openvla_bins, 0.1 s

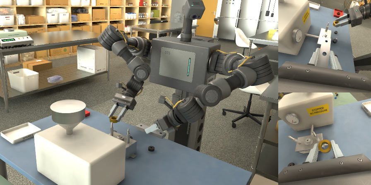R -118 120 1265, -47 79 -40, -83 -24 50, 41. L 49 147 1070, -65 42 63, 59 -25 77, 32. Base. Camera 1516, 5 -94 -34

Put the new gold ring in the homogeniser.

142 132 119 128 128 128 72 128 128 128 128 128 128 0 128 128 128
